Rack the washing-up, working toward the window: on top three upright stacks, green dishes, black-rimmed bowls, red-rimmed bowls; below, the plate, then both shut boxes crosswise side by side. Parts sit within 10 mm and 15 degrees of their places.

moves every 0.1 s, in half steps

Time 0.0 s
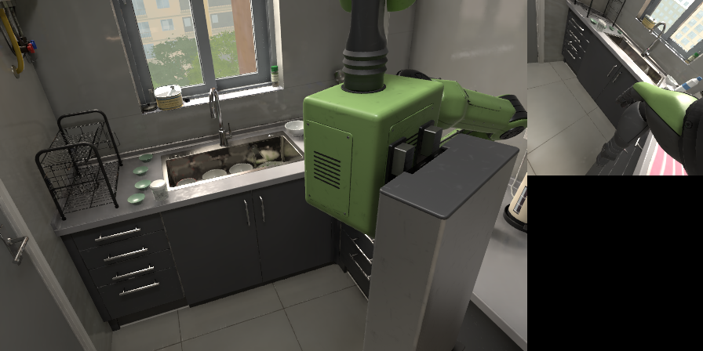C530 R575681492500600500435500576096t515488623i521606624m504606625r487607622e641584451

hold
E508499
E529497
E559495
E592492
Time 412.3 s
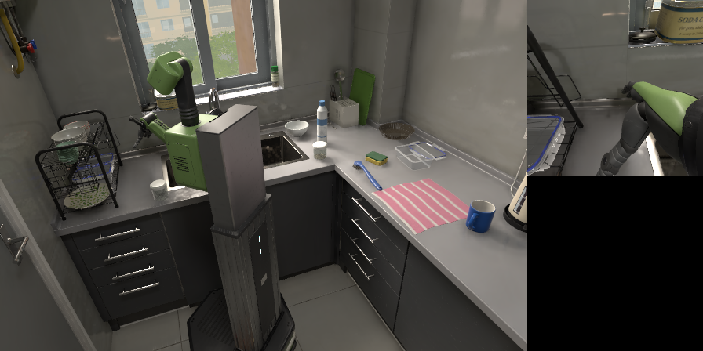C530 R314680676442582495497504600096t515464606i521630607m504630608r488630605e399671616

hold
hold
hold
hold
hold
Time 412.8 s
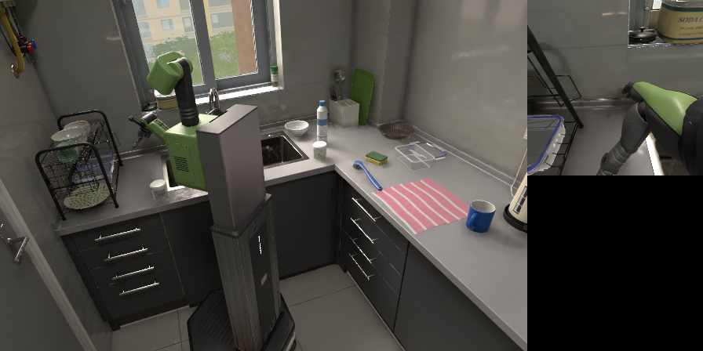C530 R314680676442582495497504600096t515464606i521630607m504630608r488630605e399671616

hold
hold
hold
hold
hold
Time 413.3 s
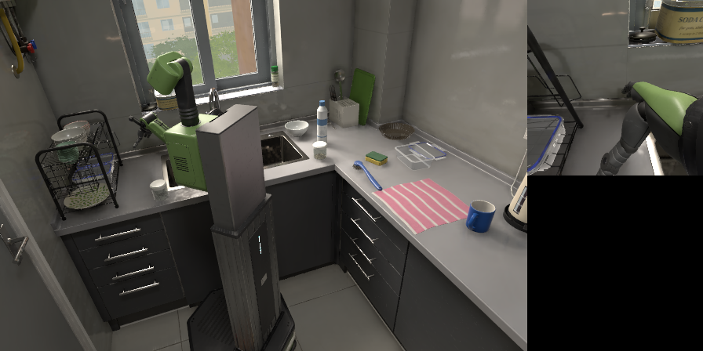C530 R314680676442582495497504600096t515464606i521630607m504630608r488630605e399671616

done
